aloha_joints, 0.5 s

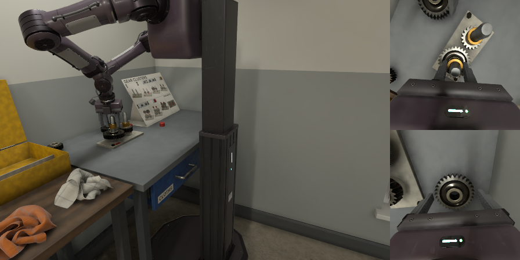R joints 70 -2 -116 42 -59 4 50, 539 -26 835, 0 1 -100, 100 -1 0, 109. L joints 70 42 -108 108 -47 -24 87, 392 90 895, 13 -22 -97, -87 -50 0, 37. Torso joints 874. Base. Camera -456 893 1237, 43 -84 -32, -89 -45 -1
[1.218, 0.728, -1.885, 1.887, -0.828, -0.421, 1.511, 0.33, 1.229, -0.044, -2.018, 0.731, -1.021, 0.068, 0.880, 0.99, 0.874, 0.000, 0.000, 0.000]

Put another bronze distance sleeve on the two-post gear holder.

[1.196, 0.716, -1.893, 1.858, -0.800, -0.426, 1.487, 0.00, 1.184, -0.089, -2.042, 0.630, -0.994, 0.092, 0.846, 0.99, 0.875, 0.000, 0.000, 0.000]
